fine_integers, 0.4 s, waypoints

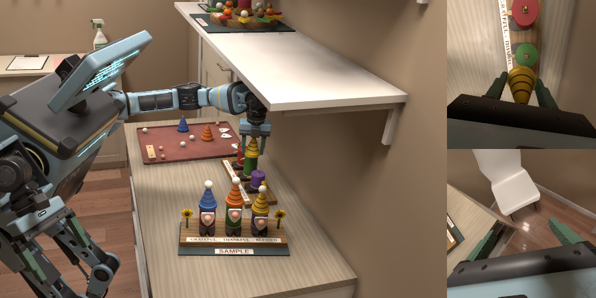R 367 -471 267, 55 -14 -82, -25 -97 0, 110. L 635 325 164, -1 0 -100, 97 24 -1, 57. Base. Camera 840 -1062 920, -20 86 -48, 97 25 5
36746,-47139,26745,29025,-3674,9101,11000,63495,32469,16448,-19293,-24623,81,5684,0,0,0

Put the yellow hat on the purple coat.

36731,-47130,26699,29035,-3669,9102,11000,66974,29579,13272,-15847,-27052,-63,5297,-3,-39,3
